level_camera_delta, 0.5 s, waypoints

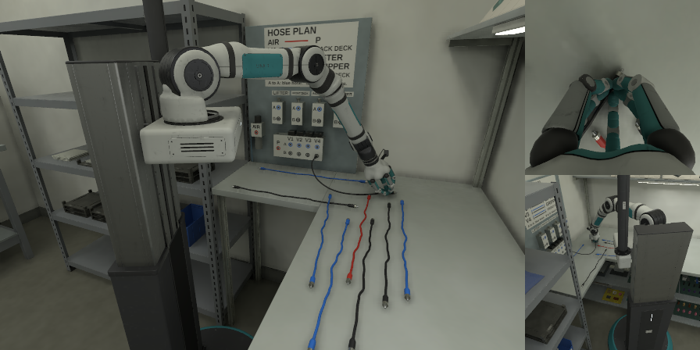R 503 510 1076, 53 85 3, -20 16 -97, 8, tips 0 -12 146, 11 -4 145, 6 8 145, -7 12 146, -12 -6 146. Base. Camera 530, -1 37 93, 100 2 0

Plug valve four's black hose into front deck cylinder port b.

R491464500500500500502t500499502i501500502m502502502r499497500l501503500 B500500500
